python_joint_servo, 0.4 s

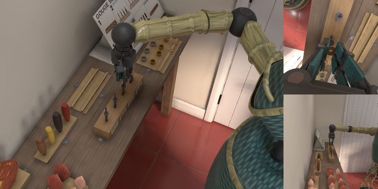R joints 82 34 102 104 85 99 -43, 720 -47 180, 0 0 -100, 93 38 0, 16. Torso joints 631. Base. Camera -61 630 1497, 41 -41 -81, -68 -74 3
arm.servo_j([1.429, 0.586, 1.776, 1.816, 1.489, 1.720, -0.744])
arm.gripper.move(0.016)
torso.move(0.631)
base.move(0.000, 0.000, 0.000)

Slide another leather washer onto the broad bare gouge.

arm.servo_j([1.421, 0.586, 1.777, 1.818, 1.481, 1.715, -0.744])
arm.gripper.move(0.008)
torso.move(0.633)
